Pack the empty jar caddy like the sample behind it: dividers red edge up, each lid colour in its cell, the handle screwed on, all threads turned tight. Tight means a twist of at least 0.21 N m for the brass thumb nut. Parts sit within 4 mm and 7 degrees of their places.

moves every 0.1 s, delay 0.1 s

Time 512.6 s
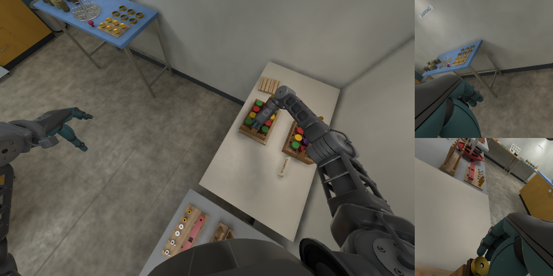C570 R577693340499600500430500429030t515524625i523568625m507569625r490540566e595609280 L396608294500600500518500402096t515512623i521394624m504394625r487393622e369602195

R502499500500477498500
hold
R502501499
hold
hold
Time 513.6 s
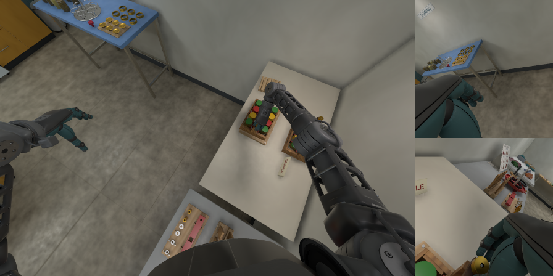C570 R577693340500600500464500407024t515526625i523565626m507566626r490540566e586607285 L396608294500600500518500402096t515512623i521394624m504394625r487393622e370602195

R499500499500505500500i500493499m500494499
R500500499500511500500i500499500m500495500
R500500500500520500500t501508498i500498499m500500499
R500500501500530500500t502517496i499496498m499497498r500500497
R500500500500540501500t503523494i498491497m499493496e537506479
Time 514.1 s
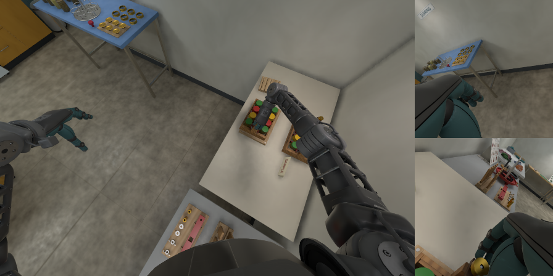C570 R577693339500600500449500414022t514525624i524562626m507562626r490540566e590608283 L396608294500600500518500402096t515512623i521394624m504394625r487393622e370602195

R500500500499548501500t503522494m499491496r500500497
R500500500499551501500i498490497r500500497
R500500500500552500500r500500497
R500500500500552500500r500500497
R500500500500552501500r500500497e539495460
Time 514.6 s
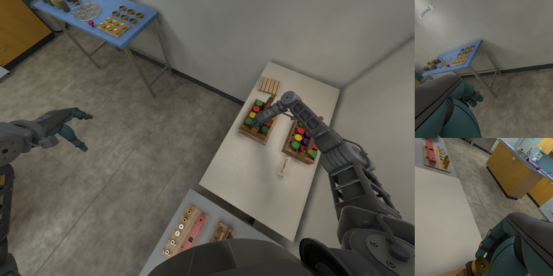C570 R577693339501600500400501491019t514528624i523562625m506563625r490540561e615612263 L396608294500600500518500402096t515512623i521394624m504394625r487393622e370602195

R500500499500547501500
R500500499500542501500t504520494r500501497
R500500500500538500500
R500500499500534500500
R500501499500531500500m500490496r500501499e508498487
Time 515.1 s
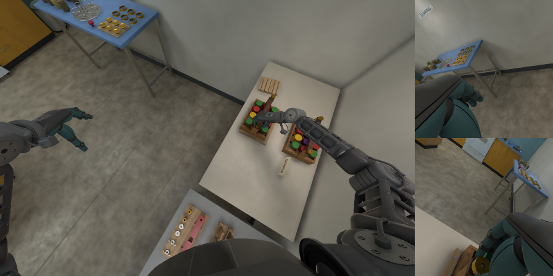C570 R577693339501600499424501565019t514528624i523562625m506563625r490541557e627606251 L396608294500600500518500402096t515512623i521394624m504394625r487393622e370602195

R500501499500530500500e501511481
R499500498500531500500e493525475
R500501499500533500500
R500501499500536499500e482533477
R500500499500541499500
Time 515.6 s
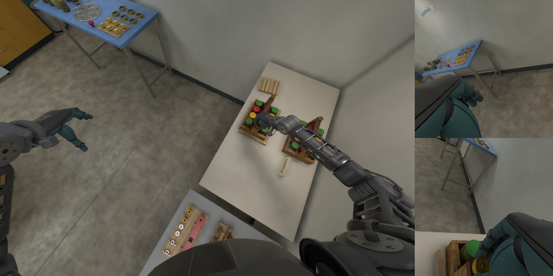C570 R576693339499600499465500594019t514528624i523562626m506563625r490542556e626614242 L396608294500600500518500402096t515512623i521394624m504394625r487393622e370602195

R501501499500548499500
R501501499500552499500
R501500499499553499500
R501500499499553499500
R500500499499553499500e447521520
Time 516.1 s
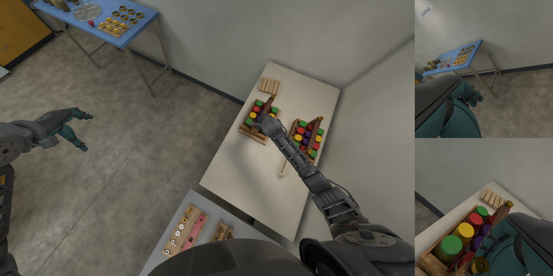C570 R576693340499600500548501588019t515528624i524562626m506563625r490542556e606634236 L396608294500600500518500402096t515512623i521394624m504394625r487393622e370602195

R500500499499553499500t502517495m500491496r500501500
R500500499499552499500t502518495
R500500499499552500500t501514496i499492497m500493497e452498534
R499500499499551500500e462490537
R499500499499535499500
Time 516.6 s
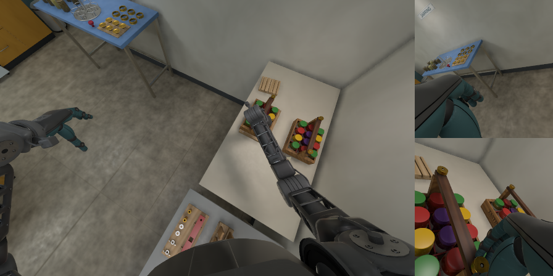C570 R576693340499600501600501510020t516527624i524562625m507562625r490543556e578640250 L396608294500600500518500402096t515512623i521394624m504394625r487393622e370602195

R499500499499514499500t501514497
Rt502516496i498491497m499492497
Rt502518495m499491496
Rt502516496m499492497
R500500499500497500500t501507499i499496499m500497499
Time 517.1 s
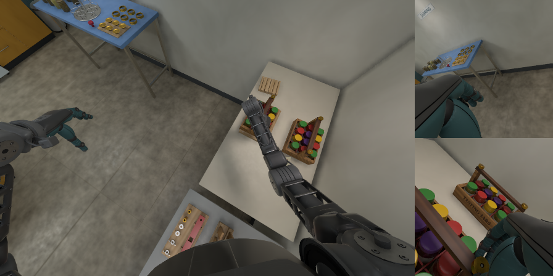C570 R576693340500600500598500478020t515528624i524562625m506563625r490543556e572637257 L396608294500600500518500402096t515512623i521394624m504394625r487393622e370602195

R501500499500494500500t500499500i500501500m501501500
R501500499500485501500t500497500i500503500m501503500
R501501500500476500500t500496500i500504500m500505500
R501501499500463500500
R500500500501451500500e546502469
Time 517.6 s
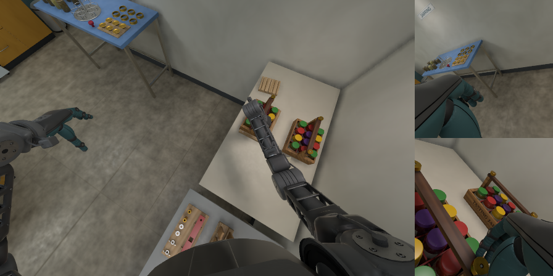C570 R577693340500600500600500505028t515524625i524566625m507567625r490543556e580640250 L396608294500600500518500402096t515512623i521394624m504394625r487393622e370602195

R501500500501444500500t500501500i500503500m500501500r500498504
R500500500501443500500m500501500r500499505
R499499501501443500500r500499505e558478478
R499500500501442501500r500499505
R500500500501442501500r500499504
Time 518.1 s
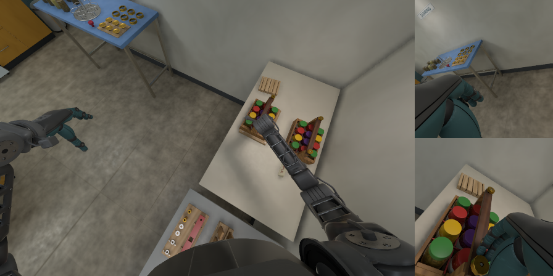C570 R576693339501600500557500582030t515524625i524569625m507569625r490542561e603635238 L396608294500600500518500402096t515512623i521394624m504394625r487393622e370602195

R498500500500443501500r500499503
R499500500500451501500
R501499501501461501500
R501499500501467501500r500500501
R501499501500472501500
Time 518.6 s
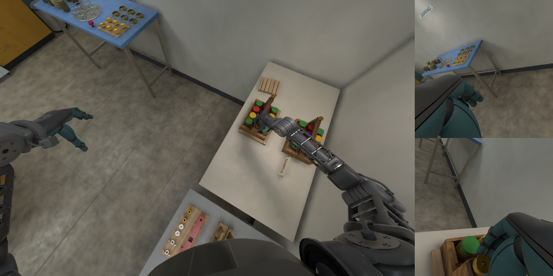C570 R576694339501600500463501593030t515524625i524569625m507569625r490540565e626613243 L396608294500600500518500402096t515512623i521394624m504394625r487393622e370602195

R501499502500484501500
hold
hold
hold
R500499501t500506500i500495500m500495500
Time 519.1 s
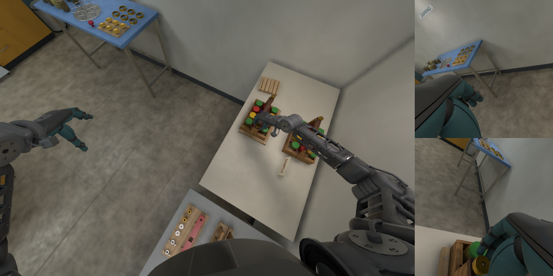C570 R577694339500600500446500584030t515524625i524569625m507569625r490540566e627610246 L396608294500600500518500402096t515512623i521394624m504394625r487393622e370602195

R499498501
Rt500506500i500495500m500495500
R499499501t500501500i500495500m499500500
Ri500497500
R500500501500501500500t501515496i499495498m500494498r500500499
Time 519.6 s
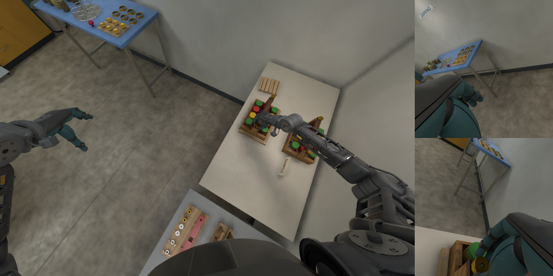C570 R577693339500600500446500584022t515527625i524564626m506565626r490540566e627610246 L396608294500600500518500402096t515512623i521394624m504394625r487393622e370602195

R500500501500505500500t503527491i498491497m500489496r500500497
R500500500500510500500t502524492i498492497m500491496
R500499501500517500500t502524492i498491497m499491496r500500497
R500499501500522500500t503526490i498489496m499489495r500500497
R500499501500525500500m500488495
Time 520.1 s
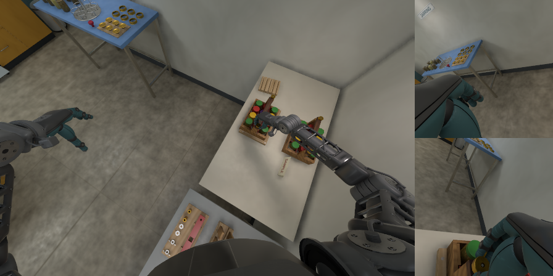C570 R576693339500600499458501591019t514529625i524563625m506564625r490540563e627612244 L396608294500600500518500402096t515512623i521394624m504394625r487393622e370602195

R500499501500525500500t505529489i498488496m500487495r500500497
R501499502500526500500t506531488i498487495m500486494
R501499501500526500500t507532487i497486495m499485494r500501497
R501499501500526500500t508533486m499485493
R501499501500525499500r500501498e481518498
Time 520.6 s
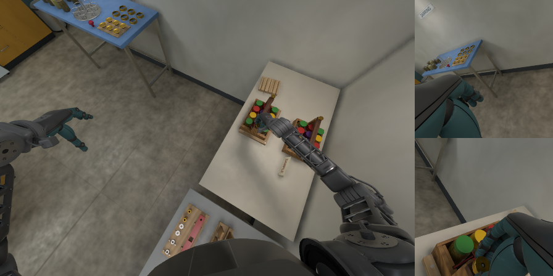C570 R576693339499600500508500600017t512530624i525562625m506564625r490541558e617625238 L396608294500600500518500402096t515512623i521394624m504394625r487393622e370602195

R501499501500525499500r500501499
R502499501500524500500
R502499501500515500500t511532487r500501499
hold
hold
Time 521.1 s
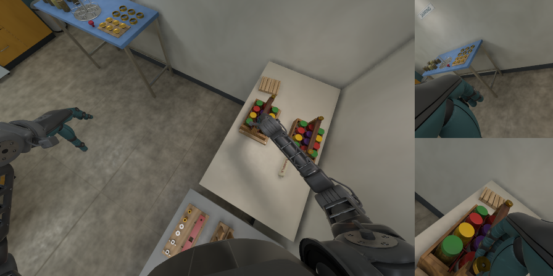C570 R576693340499600500542500591017t510531624i524562625m505564625r490542556e610631238 L396608294500600500518500402096t515512623i521394624m504394625r487393622e370602195

hold
R503498501499509500500t513532486i497486494
R503498501499518500500
R502498501500521499500
R502498501500519499500
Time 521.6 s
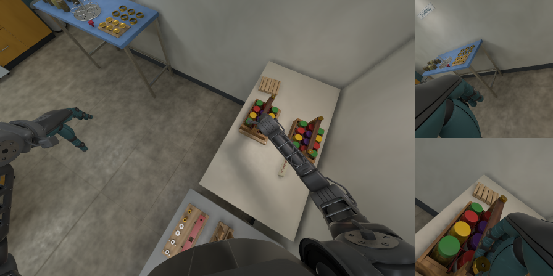C570 R576693340499600500556501583017t511531624i525561625m505563625r490543556e604634239 L396608294500600500518500402096t515512623i521394624m504394625r487393622e370602195

R502498501500513500500
Rt514532486i496485494
hold
hold
Rt508517495i498493498m500492497
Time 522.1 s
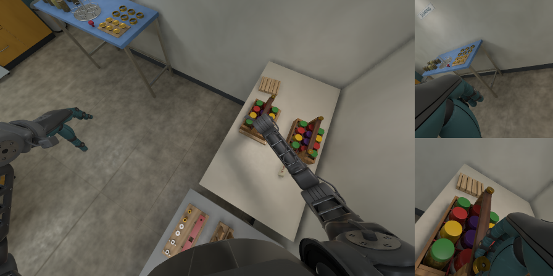C570 R576693340499600500567500574017t511531624i525561625m505564625r490543556e601636240 L396608294500600500518500402096t515512623i521394624m504394625r487393622e370602195

Rt499500500i501500500m500499500
Rt500498500i500502500m500502500
Rt500496500i500504500m500504500
Rt502490499i500510500m500511500r500499502
R500500500t503477499i499523500m500521500r500499505
Rt503469499i499532500m501531500r500499506
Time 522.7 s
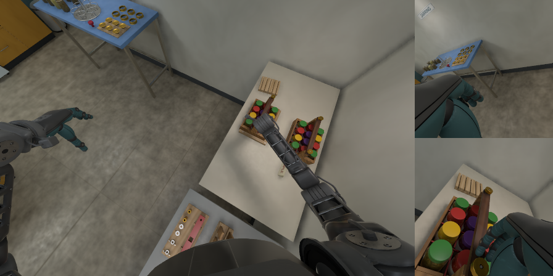C570 R576692340500600500568500573034t512522624i526569625m505572625r490542557e601636240 L396608294500600500518500402096t515512623i521394624m504394625r487393622e370602195

Rt503471499i498529500m501530500r500499506
Rt502481499m501520500r500499505
Rt501491499r500499504
Ri500504499
hold
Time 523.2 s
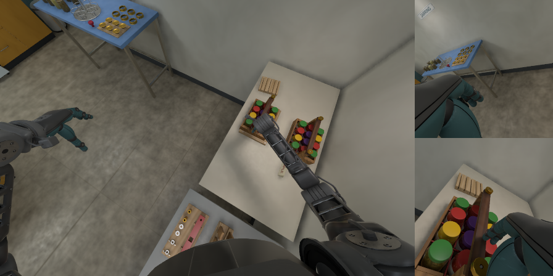C570 R576693340500600500568500574096t515487623i524604625m506606626r490540566e601636240 L396608294500600500518500402096t515512623i521394624m504394625r487393622e370602195

hold
hold
R500494500
R500485500
R500474498e508495502
R498465493e511494500
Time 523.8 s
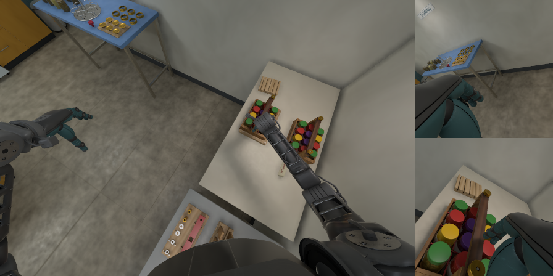C570 R576688340500600500568500574096t515487623i524606624m506606626r490540566e601635240 L396608294500600500518500402096t515512623i521394624m504394625r487393622e370602195

R496462486
R493466477
R493475475
R494484479
R496491487
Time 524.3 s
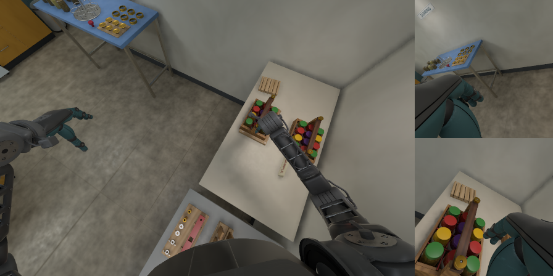C570 R573672330500600500568500574096t515487623i524606624m506606626r490540566e607633236 L396608294500600500518500402096t515512623i521394624m504394625r487393622e370602195

hold
R500499499
hold
hold
hold
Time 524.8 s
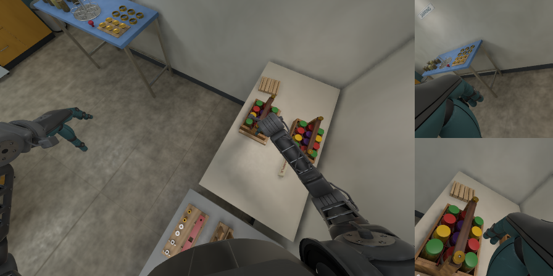C570 R573670328500600500568500574096t515487623i524606624m506606626r490540566e608633234 L396608294500600500518500402096t515512623i521394624m504394625r487393622e370602195

hold
hold
hold
hold
hold
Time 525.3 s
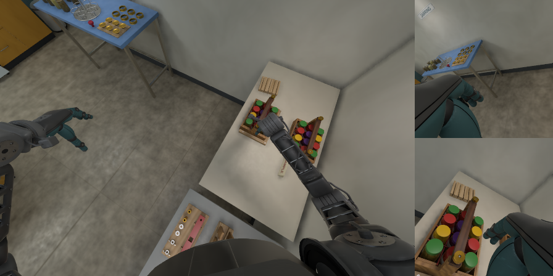C570 R573670328500600500568500574096t515487623i524606624m506606626r490540566e608633234 L396608294500600500518500402096t515512623i521394624m504394625r487393622e370602195

done
